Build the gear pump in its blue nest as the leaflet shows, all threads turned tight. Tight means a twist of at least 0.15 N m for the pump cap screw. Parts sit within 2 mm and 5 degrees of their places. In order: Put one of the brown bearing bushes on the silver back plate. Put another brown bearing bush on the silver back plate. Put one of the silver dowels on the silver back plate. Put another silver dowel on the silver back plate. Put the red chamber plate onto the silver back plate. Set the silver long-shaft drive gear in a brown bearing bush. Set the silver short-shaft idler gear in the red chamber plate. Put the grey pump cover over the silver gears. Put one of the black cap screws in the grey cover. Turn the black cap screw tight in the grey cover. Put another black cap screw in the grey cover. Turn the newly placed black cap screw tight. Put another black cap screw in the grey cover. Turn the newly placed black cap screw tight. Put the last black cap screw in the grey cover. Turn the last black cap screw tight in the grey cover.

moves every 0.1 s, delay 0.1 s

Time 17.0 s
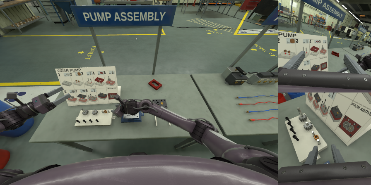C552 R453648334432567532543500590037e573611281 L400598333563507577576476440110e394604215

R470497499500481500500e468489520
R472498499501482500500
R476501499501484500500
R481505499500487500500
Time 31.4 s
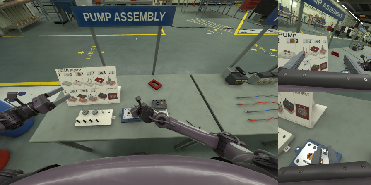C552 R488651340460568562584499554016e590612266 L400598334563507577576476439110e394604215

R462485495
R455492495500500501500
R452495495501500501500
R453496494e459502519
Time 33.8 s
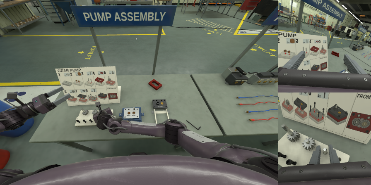C552 R431658334459566563584501554021e542611281 L401598333563507577576476440110e395604215

hold
R501499499500500500478
hold
hold
hold
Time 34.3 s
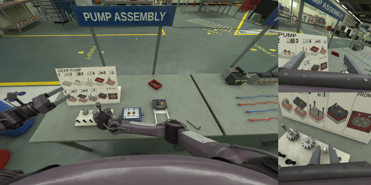C552 R431658334459566563584501554021e541611281 L401598333563507577576476440110e395604215

hold
hold
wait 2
R501487499
R503475500e502500501
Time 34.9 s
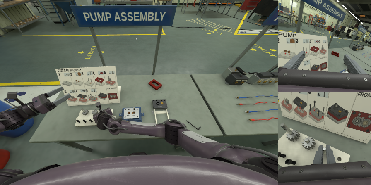C552 R431657334460566563584500554008e542611282 L401598333563507577576476440110e395604215

R511473501
R522479501
R536485503501502500500
R547490505500503500500
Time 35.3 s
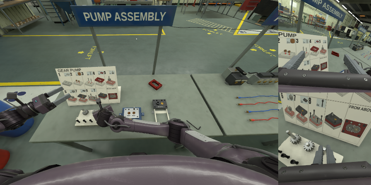C552 R436648335459566563584501554008e547611282 L401598333563507577576476439110e395604215

R552493505500503500500e541504494
R552494505500503500500
R552495505500503500500
R551496505500503500500
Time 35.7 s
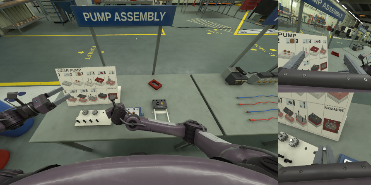C552 R460644337462566565587501549008e570613279 L401598333563507577576476439110e394604215

R547502504500503499500
R540507504500503499500e529498486
R525512503e517499490
R510515500e506500496
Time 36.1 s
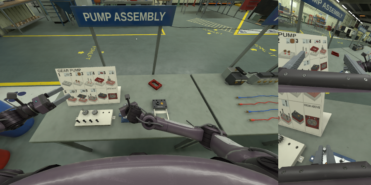C552 R478645339466566567589500546008e583611273 L400598333563507577576476439110e394604215

R502510499
hold
hold
hold
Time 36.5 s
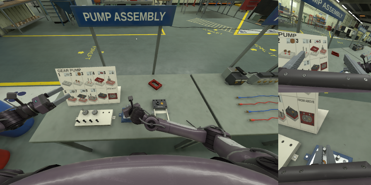C552 R479649340466566567589500546008e584611273 L400598333563507577576476439110e394604215

hold
hold
R500504499501500501500
R500509499
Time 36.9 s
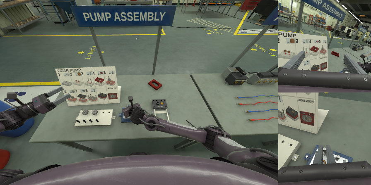C552 R479649339466566567589500546008e584611273 L400598333563507577576476440110e394604215

R501512499
R502513499
R502515499499500499500
R503517499497500498500
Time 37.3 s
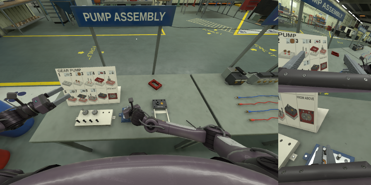C552 R479653340465565568589501546008e584611274 L400598334563507577576476439110e394604216

R503514498
R503510498
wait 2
R504513498498500497500
R504514498
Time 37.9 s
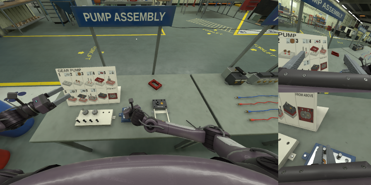C552 R479655340465565567589501546008e583611274 L400598334563507577576476439110e394604216

R504515498
hold
hold
R503511498
R503507498498500499500
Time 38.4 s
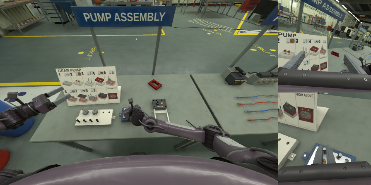C551 R479655341465565568589500546008e583611275 L400598334563507577576476439110e394604216

R502503498499500500500
R501500498499500500510
R501499498499500500508
hold
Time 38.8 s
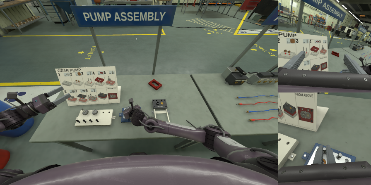C552 R479654339465566567589501546008e584611274 L400598334563507577576476440110e394604215

hold
hold
hold
hold
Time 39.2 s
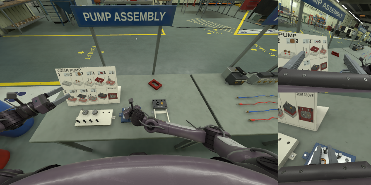C552 R479654339465566567589501546016e584611274 L400598333563507577576476440110e394604215

hold
R501493500
R501485499
R501476499
R501467499e499502497
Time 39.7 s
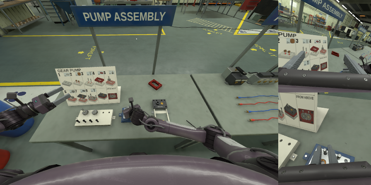C552 R479651339465566567589501545016e584611274 L400598333563507577576476440110e394604215

R501459499e496504495
R500456499e492507494
R500459499e487510493
R501464499
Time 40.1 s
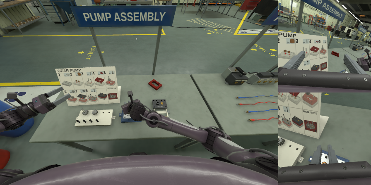C552 R479633339465566567589501546016e581614271 L400598333563507577576476439110e394604215

R501473499
R501482499
R501491500
hold
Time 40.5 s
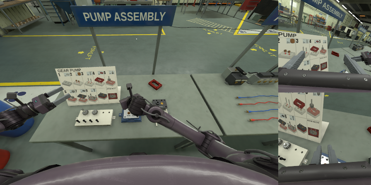C552 R479622339465566567589501546016e577616269 L400598334563507577576476440110e394604215

hold
hold
R501499498
R500499499501499500500
R498499502502498500500
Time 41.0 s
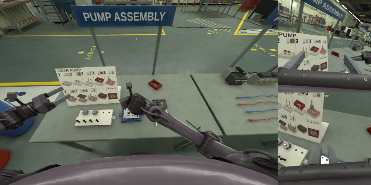C552 R479622339465566567589501546016e577616269 L400598334563507577576476439110e394604215

R496499505504496499500
R494499508506494498500
R492499510508492498500e508486519
R491500513509490497500e510482523
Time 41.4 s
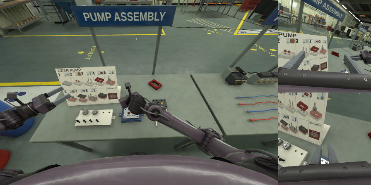C552 R476622343462562569585495552016e579612275 L400598334563507577576476440110e394604215

R492502516510489497500e510480524
R493505519510489497500e511477525
R496509522508489496500e511472526
R501514526506489497500e511469526
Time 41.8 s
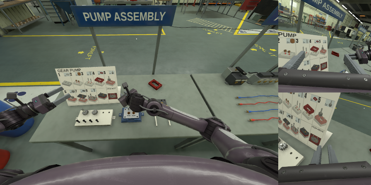C552 R473624351454554570575482563016e584602286 L400598333563507577576476440110e394604215

R507519530504489498500e511466525
R516522536501491499500e510464523
R526522541498494499500e509462521
R536520544496496499500e507462519
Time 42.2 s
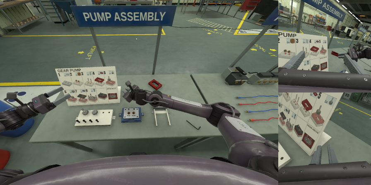C552 R477633366446553565565477573016e589586296 L400598333563507577576476440110e394604215

R546515547495498500500e508461515
R555507548494500500500e507462512
R561500547493502500500e506465509
R564493543492504501500e505467507
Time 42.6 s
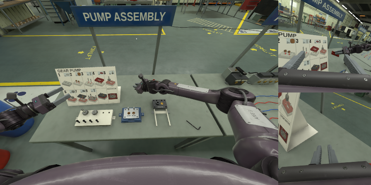C552 R498638387445558560564483575016e593570301 L400598333563507577576476440110e394604214

R564487539492506502500e504468505
R560483534492506502500e502472503
R553481528493506502500e500477502
R545481521495506502500e500481501
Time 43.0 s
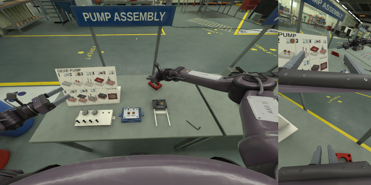C552 R522634402447563557569493572016e595559302 L400598333563507577576476440110e394604214

R535484515496505502500e499488501
R524489509497504501500e498494503
R512493504e497496502
hold
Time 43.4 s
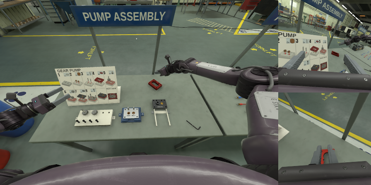C552 R539627410450566557575500566016e596552302 L400598333563507577576476440110e394604214

R501500498500500500500
hold
hold
hold
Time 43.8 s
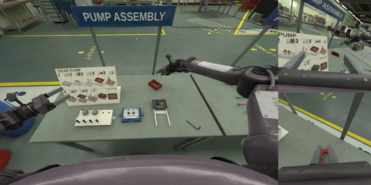C552 R539627410450566557575500566016e596552302 L400598333563507577576476440110e394604214

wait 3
R501507498500500500540
R501516498500500500540
R500529498500500500540
R500538498500500500540
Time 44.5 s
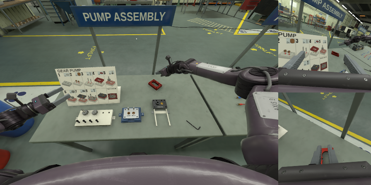C552 R539632410450566557575500566025e594556303 L400598333563507577576476440110e394604214

R501543498500500500540
R501540498501500501540
R500532498501500501535
R501520498
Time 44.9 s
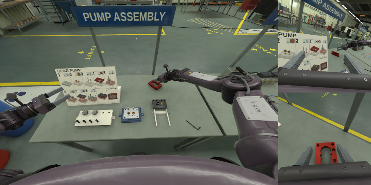C552 R539650409450566556575500566082e588568304 L400598333563507577576476440110e394604214

R501508499
R501501499
hold
hold
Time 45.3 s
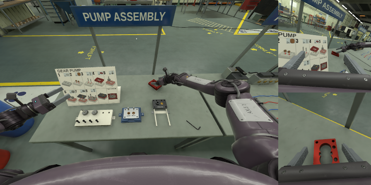C552 R539654409450565557575500566096e587569304 L400598333563507577576476440110e394604214

R501505499500501499500
R501512499
R500517499
R500519500
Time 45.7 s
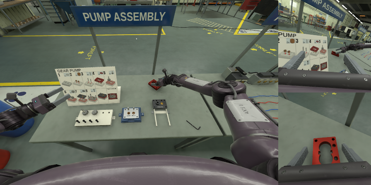C552 R539659409451566557575500566096e584573304 L400598333563507577576476440110e394604214

R501518499
R501513499
R501506499500501500500
hold
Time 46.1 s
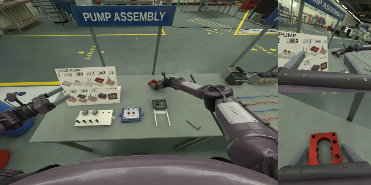C552 R539665410451566557575500566096e580577304 L400598333563507577576476440110e394604214

R501499498
R501499498500500500473
hold
hold
hold
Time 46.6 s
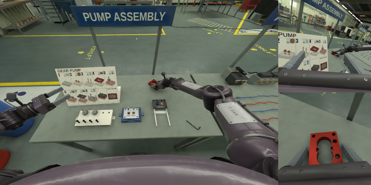C552 R539665410451566557576500565092e579578304 L400598333563507577576476440110e394604214

hold
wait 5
R501498498
hold
hold
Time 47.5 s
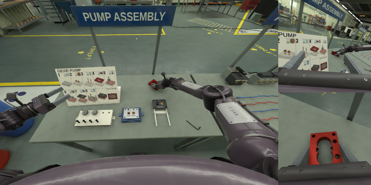C552 R539665409451566557576500565082e580578304 L400598333563507577576476440110e394604214

R500490496
R497482492500499500500
R489477482500494500500
R479478468500489501500
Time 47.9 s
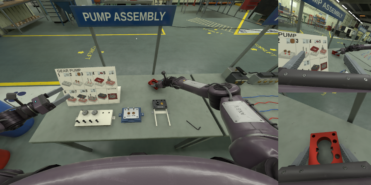C552 R538661407451566556575500566082e584574304 L400598333563507577576476439110e394604214

R472481459500487501500
R469485453500486500500
R468487452500485500500
R468488452500485501500e508487499
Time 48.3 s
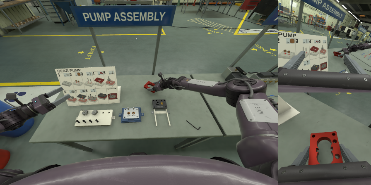C552 R523653387439566543558500581082e596564300 L400598333563507577576476439110e394604214

R468488452500484501500
R468487452500485500500
R469487452500485500500
R468487452500485501500
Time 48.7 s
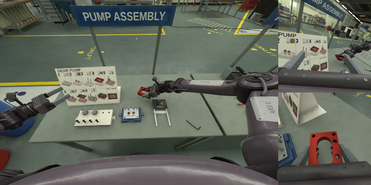C552 R508648366431566528538500593082e599558299 L400598333563507577576476439110e394604214

R469488452500485501500
R469488452500485500500
R469487452500485500500e491491507
R470488452500485501500e490491507
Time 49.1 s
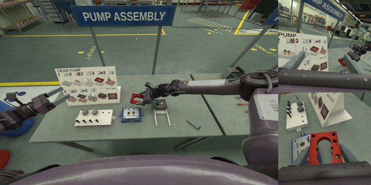C552 R494643346426566512516500599082e597554301 L400598333563507577576476439110e394604215

R473494456500486501500
R477500462500488500500
R486508476500493500500
R495513490
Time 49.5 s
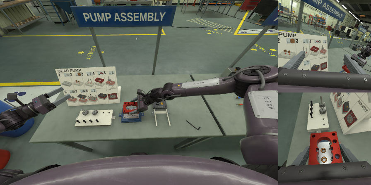C552 R484644331425566499499500600082e593554304 L400599333563507577576476440110e394604215

R501510497
R502502499500500501500
hold
R501498499
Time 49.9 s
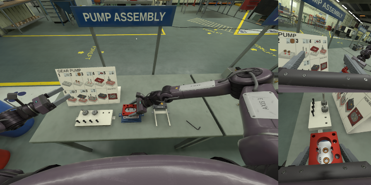C552 R483647330425566499499500600082e592556304 L400598333563507577576476439110e394604214

R501499499
R501504500
R501508500
R501511499
R502513499
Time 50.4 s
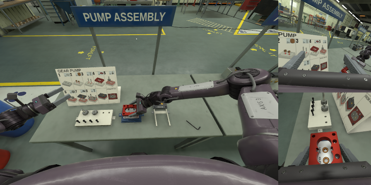C552 R483650330425566499499500600082e591558304 L400599333563507577576476440110e394604214

R502513499
R501512499
R501511498
R502509498500500500500
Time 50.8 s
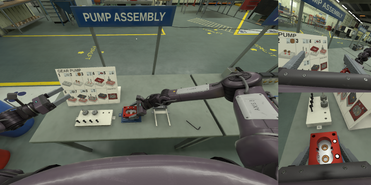C552 R483656330425566499499500600082e589562305 L400599333563507577576476440110e394604214

R502505499
hold
hold
hold
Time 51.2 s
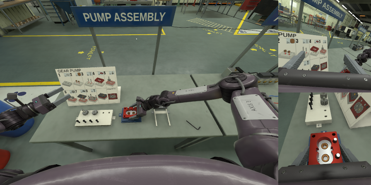C552 R483658330425566499499500600082e589563305 L400599333563507577576476439110e394604215

R501501499500500500510
hold
hold
hold
hold
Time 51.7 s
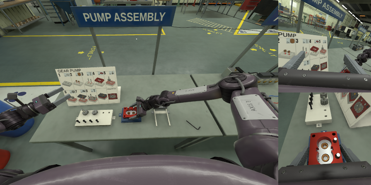C552 R483658330425566499499500600092e589563305 L400599333563507577576476440110e394604215

hold
R502491498 L501503499498499502460
R503482499 L501508499496498504460
R509474501500503500500 L502514499494498507460
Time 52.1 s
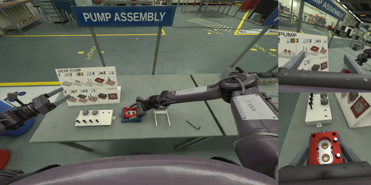C552 R484656330425566499499500600092e590561304 L400600333562510577577476441110e394604214

R517471502499507499500 L502520500492497509500
R525469504500512499500 L502524500490496511500
R530470505500516500500e531481480 L502525499489495512460
R534469505499518500500e533483475 L501526499488495513460
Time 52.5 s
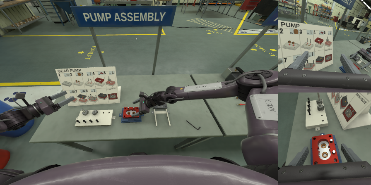C552 R490645331426567507509500600092e599555300 L400608334557526578582480446083e393602212

R535469505499518500500e533488470 L500527500488496513471e494493501
R536469506499518499500e533495465 L500527499488496512500e492494503
R536471506499518499500 L501527499488495512500
R537469506500518499500 L500526499489495513500
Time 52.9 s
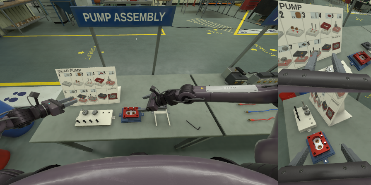C552 R507629334432567528540501592092e617549282 L400621334543552574589489456040e389598212

R537469506500518499500 L500526499489495512500
R537470505499518500500 L499527498490496510500
R537470505499518500500 L499527498492497509500
R537469505499518499500 L500524498
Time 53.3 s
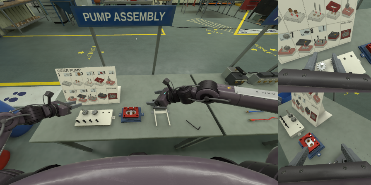C552 R521617337441568544561501579092e624547269 L400632334529568568593497463040e386595214

R537469505499518499500 L500517499499499502500
R537469505500518499500 L500509499
R537470505500518499500 L501502499
R538470505499518499500
